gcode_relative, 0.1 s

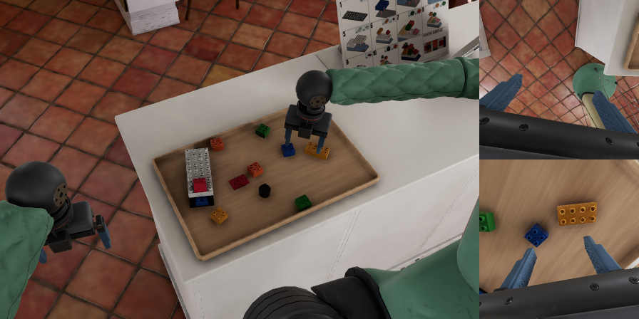R 656 -15 71, 0 0 -100, -53 -85 0, 75. L 406 559 231, 0 0 -100, 0 -100 0, 110. Base. Camera -48 359 1033, 58 -16 -80, -26 -97 1

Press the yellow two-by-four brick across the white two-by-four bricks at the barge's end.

T1 G91 G1 X2.7 Y-12.9 Z-2.8 A-0.1 B0.0 C-1.9 S75.0
T2 G91 G1 X-0.3 Y-0.1 Z0.2
